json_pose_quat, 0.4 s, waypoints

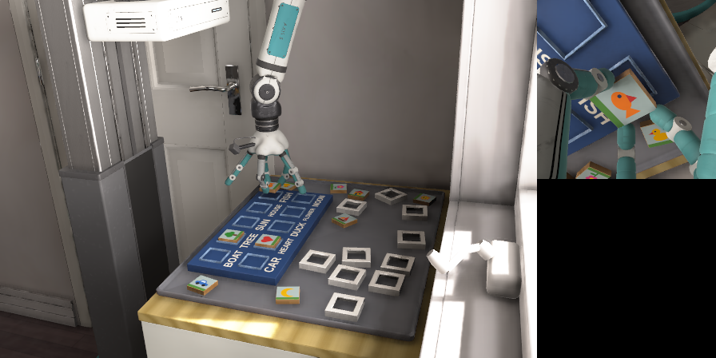R 283 124 58, 0 0 -100, 1 100 0, 46, tips 0 -31 147, 105 -34 136, 18 25 146, -19 25 146, -99 -32 140. Camera 790 -1118 612, -35 86 -37, 93 36 -6
{"arm": {"position": [0.283, 0.124, 0.058], "rotation": [0.002, -0.005, -1.000, 0.001], "gripper": 0.046, "thumb": [0.000, -0.031, 0.147], "index": [0.105, -0.034, 0.136], "middle": [0.018, 0.025, 0.146], "ring": [-0.019, 0.025, 0.146], "little": [-0.099, -0.032, 0.140]}}

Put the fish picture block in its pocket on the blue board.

{"arm": {"position": [0.283, 0.123, 0.042], "rotation": [0.002, -0.001, -1.000, 0.002], "gripper": 0.031, "thumb": [0.000, -0.025, 0.145], "index": [0.107, -0.034, 0.134], "middle": [0.019, 0.021, 0.145], "ring": [-0.019, 0.022, 0.146], "little": [-0.101, -0.032, 0.139]}}
